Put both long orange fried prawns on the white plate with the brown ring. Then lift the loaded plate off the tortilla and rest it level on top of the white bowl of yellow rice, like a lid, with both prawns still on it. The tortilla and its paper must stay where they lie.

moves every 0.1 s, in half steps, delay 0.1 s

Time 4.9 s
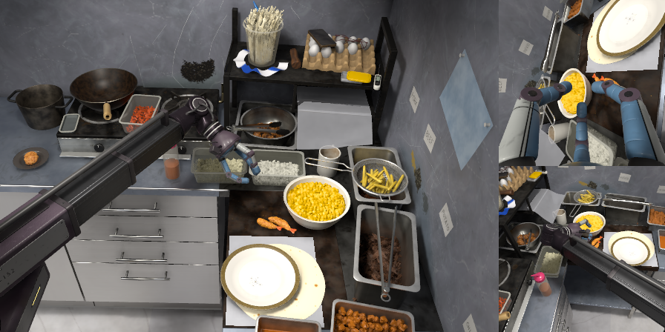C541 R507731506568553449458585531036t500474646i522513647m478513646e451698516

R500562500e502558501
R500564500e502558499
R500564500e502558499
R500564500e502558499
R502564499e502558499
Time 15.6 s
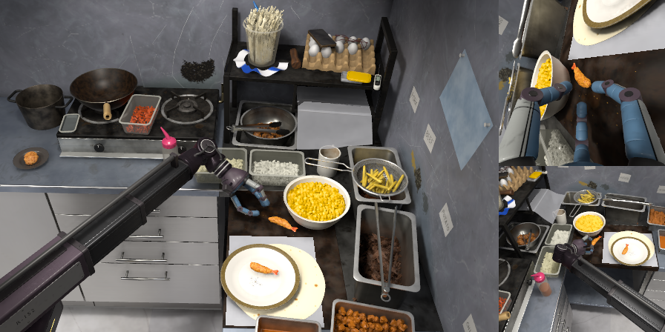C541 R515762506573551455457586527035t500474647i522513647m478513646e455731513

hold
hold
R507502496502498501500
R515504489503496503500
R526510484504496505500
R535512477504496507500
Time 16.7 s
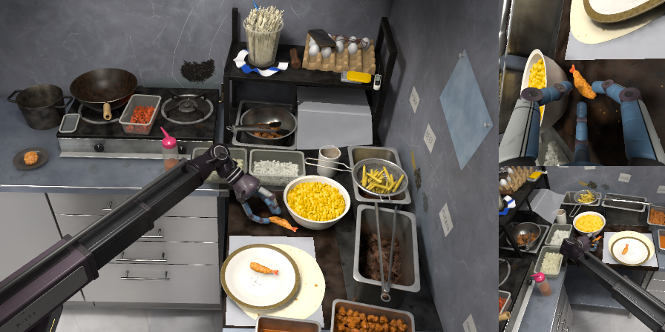C541 R524766501571558460449581529035t500474647i522513647m478513646e465730506

R514512492504500507500t500503500i498499500m502499500
R507508496t500505500i493496500m507496500
Rt500505500i491495500m508495500
R500502500501500502500t500505500i496497500m504498500
R498502501t500505500i496498500m504498500
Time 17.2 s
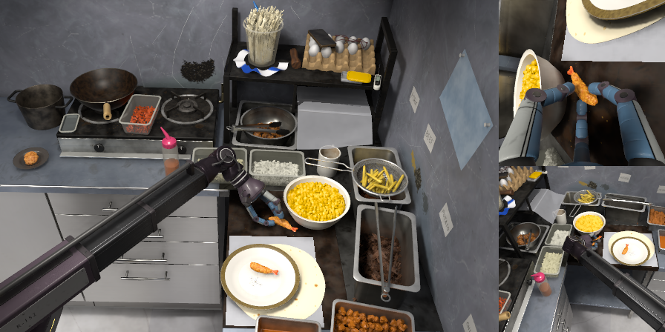C541 R526768500569561461447579530022t500480647i516509647m484509647e468730504

R498502501t500502499i497498499m503499499
R498502501501500502500t500503498i493496497m507497497
R498502501t500504497i491496495m508496495
Rt500505498i490496495m509496496
hold
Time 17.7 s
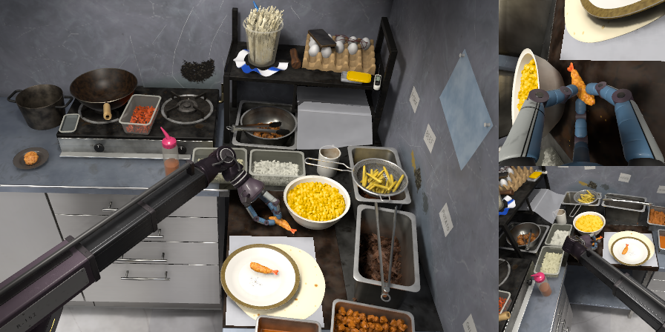C541 R526769500568562461446578531015t500486644i514506646m485506646e468730505

hold
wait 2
R500498500
R498494501499500496500
R495488504498500492500
R490480507495500489500
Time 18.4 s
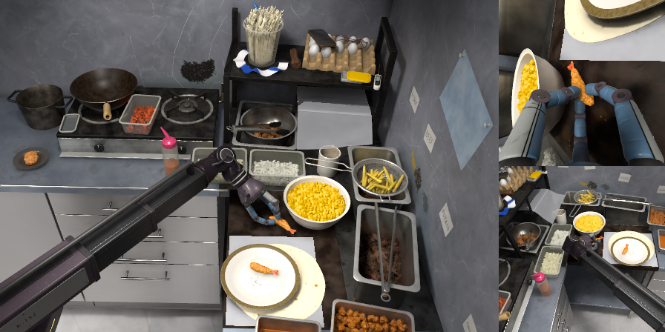C541 R526768500569561461447579530013t500488644i514506646m485505646e467730505

R484472509492500486500
R478466511490500482500
R478466511490500482500
R480470510492500486500
R488478508495500489500
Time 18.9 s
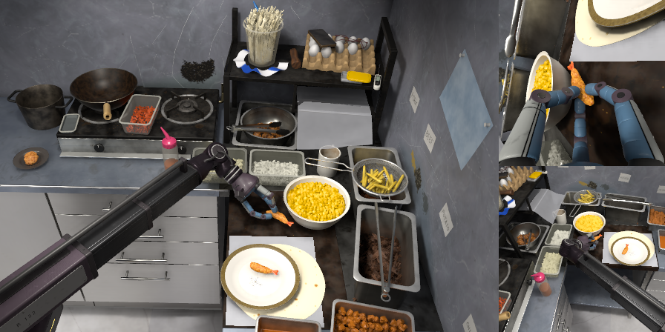C541 R522762502575551458455586526013t500488644i514506646m485505646e460730508

R493486504496500493500
R497490503
R498496501
hold
hold
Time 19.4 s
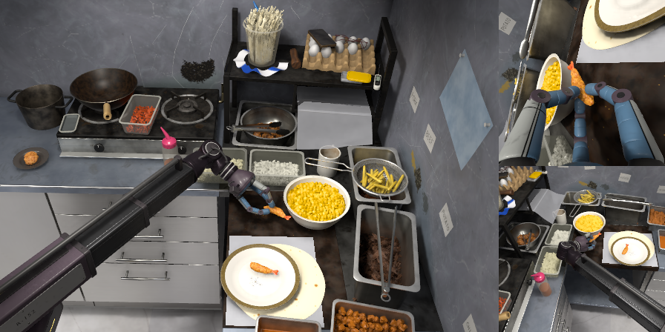C541 R521759503577547457459588523013t500488644i514506646m485505646e459730509

R500494500
R500484500e500484500
R500470500e500472500
R500466500e500466500
R500474500e500474500
hold
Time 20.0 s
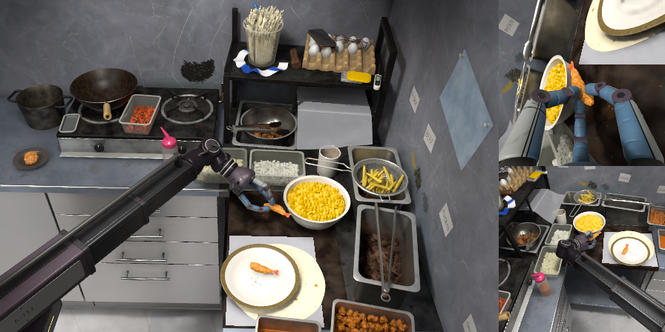C541 R521755503577547457459588523013t500488644i514506646m485505646e459726509

hold
hold
R495500485
R488500466
R479498437
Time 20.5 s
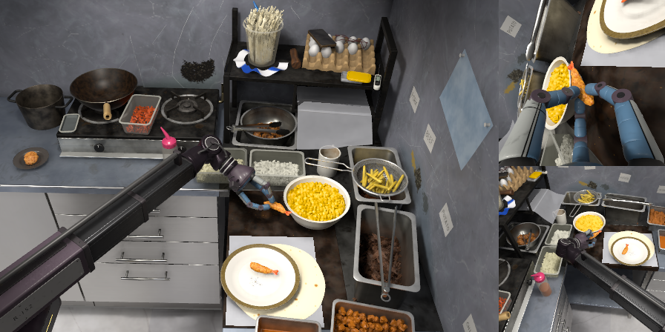C541 R520754501577547457459588523013t500488644i514506646m485505646e458725507

R472498416
R465498393
R461500378
R456500369
R455500367
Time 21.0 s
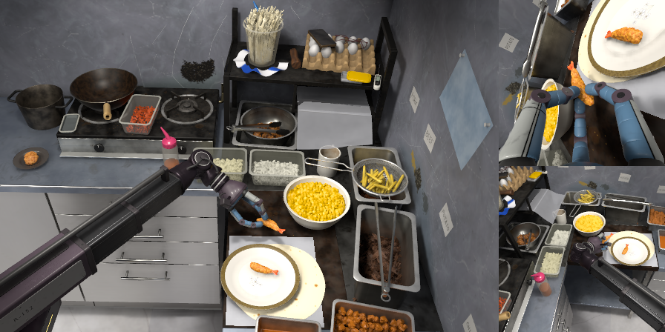C541 R513754479577547457459588523013t500488644i514506646m485505646e450725486

R455500367
R458500369
R461506378501502504500
R465514392504502507500
R473528412508502514500
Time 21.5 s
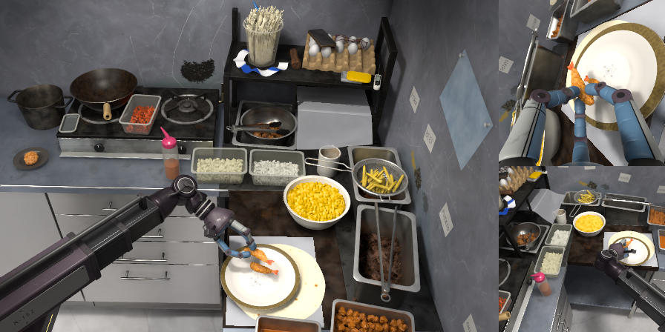C541 R504755453576549457458587524013t500488644i514506646m485505646e440725461

R482538434510500520500
R492546461514500525500
R499548482514500525500
R502540493513500523500
R504530499510500518500
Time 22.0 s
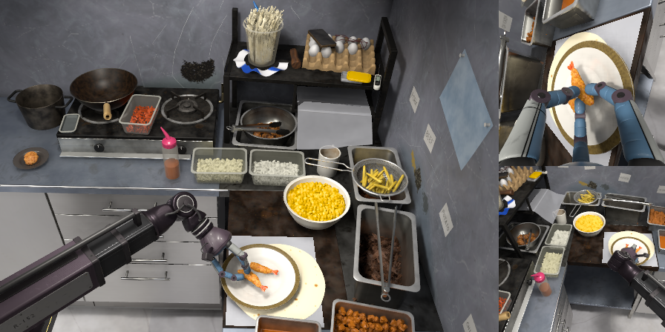C541 R502764444567564462445577532013t500488644i514506646m485505646e442725451

R502518499
hold
hold
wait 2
Rt500499500i493498497m507500497
R501500498t500495502i498501499m502503499
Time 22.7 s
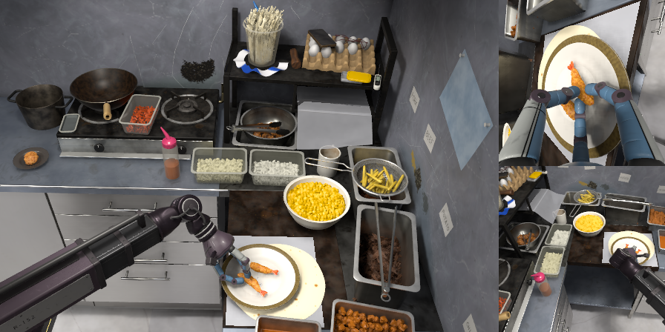C541 R502767444564567464441574533013t500488644i514506646m485505646e444725450

Rt500490503i504505501m496506501
R502498499t500490502i506506501m495507501
R502498499t500493501i506505501m495505501
R502496499499502498500
R502496499i501501500
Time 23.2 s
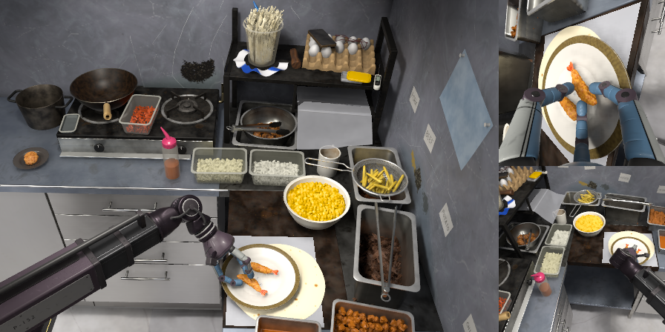C541 R502767444564567463442574533031t500477646i520512647m480512647e444725450

R502494499497500497500
R500488500496500493500
R498480501493500490500
R496470501491500484500
R495464504488498483500t500503500i497498500m503498500
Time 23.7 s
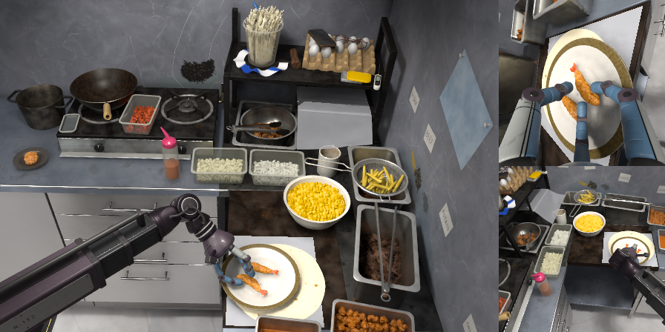C541 R502764444567563461445578532033t500476647i521512647m479512647e442725451

R485468507491496484500t500505500i496497500m505497500
R476476510494492487500t500505500i496497500m505497500
R462488514498486494500t500501500i499499499m502499499
R451498519500480500500t500504498i494497497m506497497
R438506523501474504500t500502500i498499500m502499500
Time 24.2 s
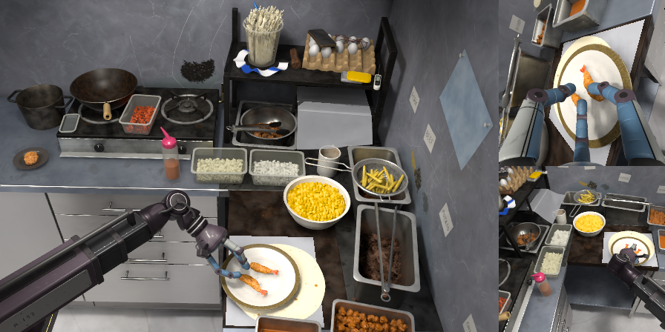C541 R498759446575554462451584525022t500481646i517510646m484510646e433725451

R430512525502470506500t500502499i497499499m503498499
R430512525502470508500t500504499i495497498m506497498
R438512523502472508500t500500501i500500501m499500501
R451508519502478506500t500501500i499499500m501499500
R465506515501484504500t500498501i503502502m496502502
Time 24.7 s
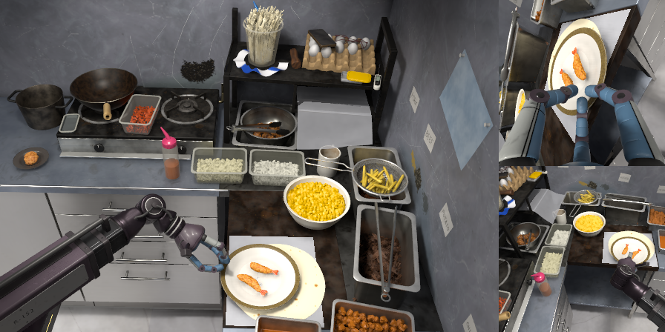C541 R485761451579558478444581515014t500484646i512507645m488507646e419725445

R480504508501490502500i502501501
Rm498501501
hold
hold
R502506499501500504500
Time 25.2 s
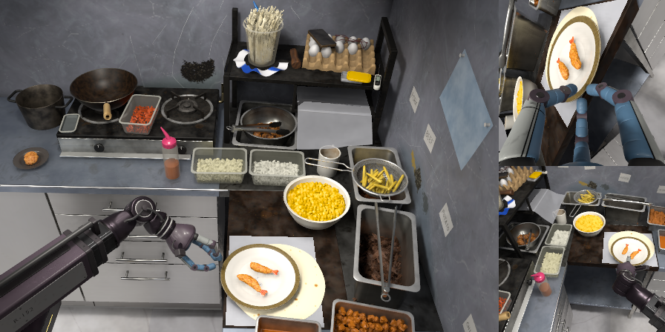C541 R481762453579559483442581512018t500483646i514508646m485508647e416725444

R504510499502500506500
R506516498503500510500
R506520498504500513500
R506522498504500513500
R508518498504500511500
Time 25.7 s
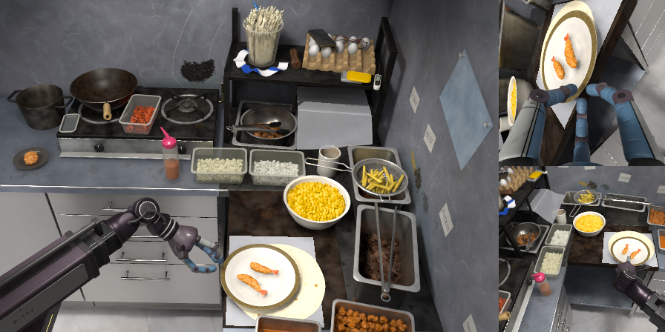C541 R482765453575565485437576513018t500483646i514508646m485508647e419725444

R511516496503500510500
R515514495501500510500
R520512496500500508500
R520510496500500506500
R518506497501500504500
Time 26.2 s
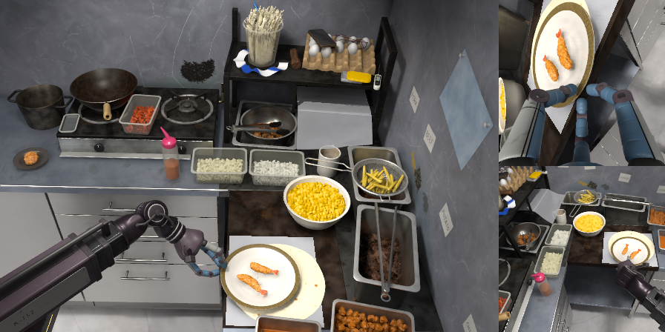C541 R485768452570569485432572514018t500483646i514508646m485508647e424725443

R514504498501500504500
R511502496
R510502497
hold
hold
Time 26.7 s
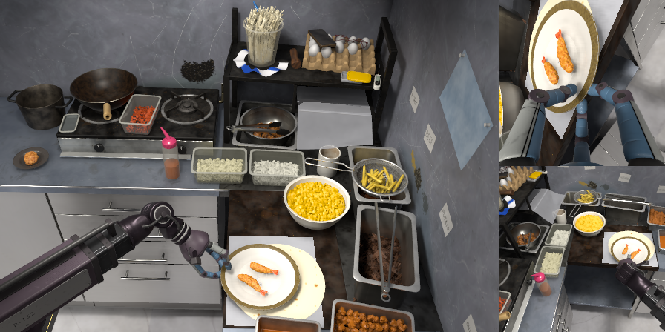C541 R487769452569571486431571515018t500483646i514508646m485508647e427725443

hold
Rt500504500i496498500m505497500
hold
Rt500505500i496497500m501499499
Rt500504500i496497500
Rt500504500i496497500
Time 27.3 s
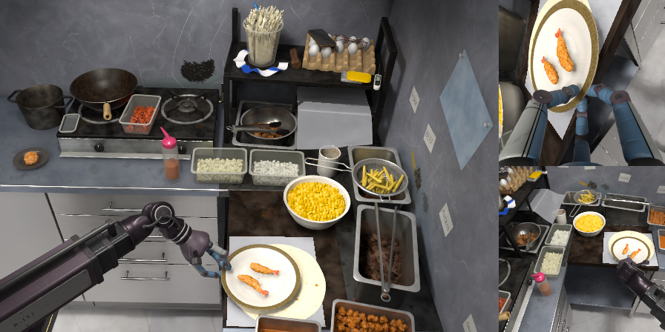C541 R487769452569571486431571515010t500488646i511507647m488507647e427725443

Rt500505500i500500499
Rt500505497i492495495m507496497
Rt500516490i478486484m522487486
Rt500525481i467479470m532481472
Rt500528479i468478468m531480471
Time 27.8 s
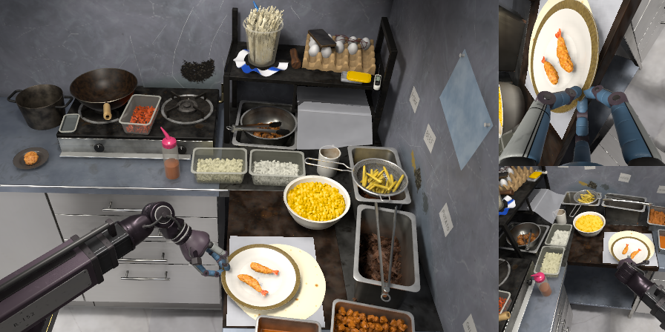C541 R487769452569571486431571515001t500492645i505506645m493506644e427725443

Ri470478469m529480472
hold
Ri471478469
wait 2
R500496500499500498500
R500492500501500496500i472477470m528479473
R500484500499498490500
R500478500498500486500
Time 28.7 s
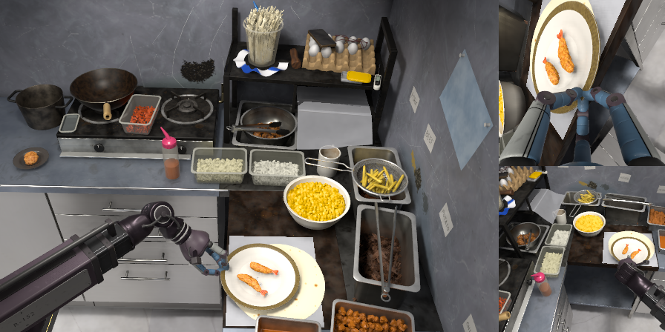C541 R487768452571569485432572514000t500493644i504505644m494506644e426725443

R500470500497500482500
R500464500495500478500
R500460500495500476500
R498458501495500476500
R500456500495500476500t500528479i470480469m529482472
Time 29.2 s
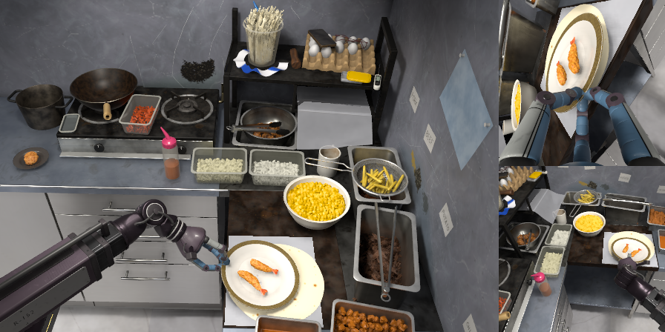C541 R488761452580558484443581512000t500492645i504505644m494505644e421725443

R500454500494500475500t500528479
R500452500494500475500
R498450499496500474500
R498450499496500474500
R498450499494500475500
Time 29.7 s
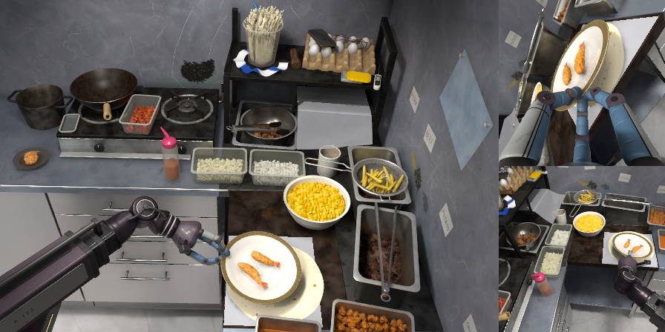C541 R488752451589543482458590509000t500492645i503505644m494505644e417725443

R500452500495500476500
R500456500495500478500
R500464500497500482500
R500472500498500486500
R500482500
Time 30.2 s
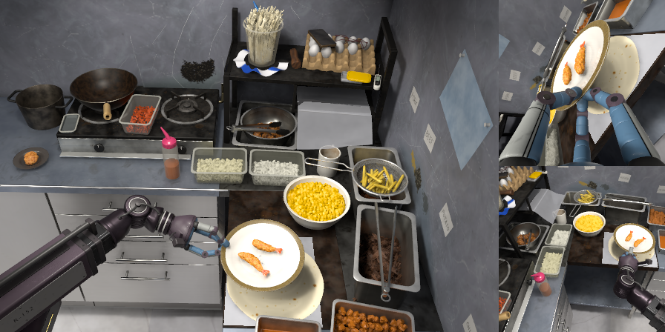C541 R488743451594529481472596506000t500492645i503505644m493505644e414725444

hold
hold
R500496500499500498500
hold
hold
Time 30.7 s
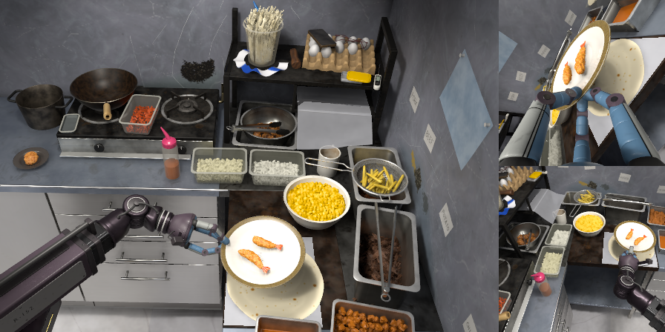C541 R488742451594527481474596506000t500492645i503506644m493505644e414725444

hold
hold
hold
R499496498499500496500
hold
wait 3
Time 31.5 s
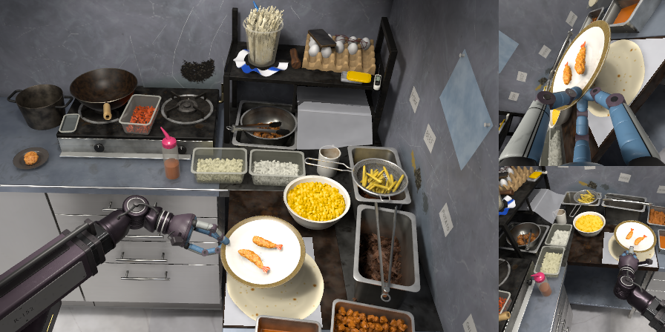C541 R488742451595526481475597505000t500492645i503506644m493505644e414726444

R505498509486500502500
R512500517475500508500
R522504531476498510500
R532506543488496508500
R543508560497492505500
R554510573501492504500
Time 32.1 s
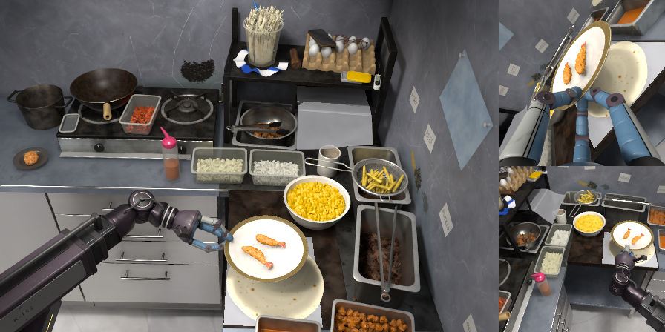C541 R492743456594528479470595494000t500492645i503506644m493505644e420725451

R561508584501490504500
R562506586501490502500
R562504586501488502500
R561500584500490500500
R556498575499490498500
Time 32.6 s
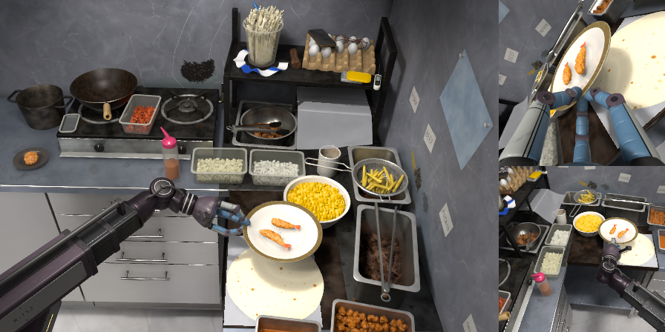C541 R504745474594532486467594493000t500492645i503506644m493505644e432725465

R546496561
R532496544499494498500
R522496531
R513498517
hold
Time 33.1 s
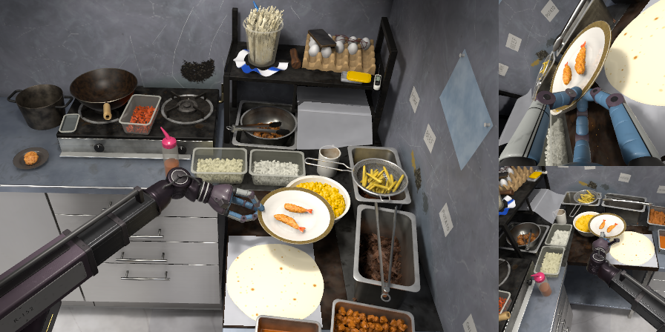C541 R513745486594532490467594491000t500492645i503506644m493505644e439725473

hold
hold
hold
R500504500e498506499
R500514500e498516499
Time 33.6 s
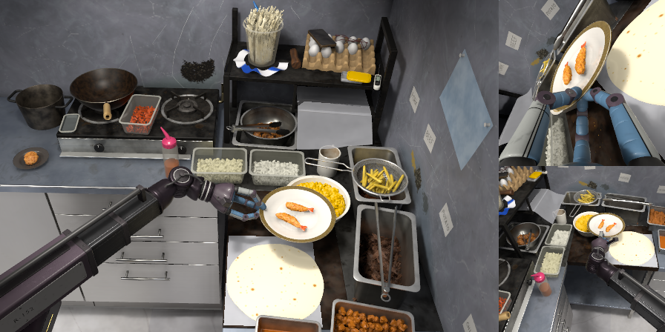C541 R513745486594532490467594491000t500492645i503506644m493505644e439725473

R500520500e499522498
hold
hold
hold
R498498499
